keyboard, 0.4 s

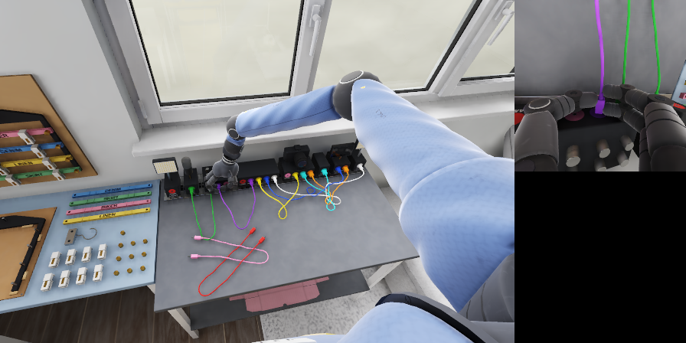R -143 915 695, -29 95 -13, -91 -32 -25, 4, tips 0 -14 158, 15 11 160, -15 13 158. Base. Head -16 49. Camera 960, 3 75 66, 100 -4 0

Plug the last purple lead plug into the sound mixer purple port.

> f4 w3 i7 j1 x4
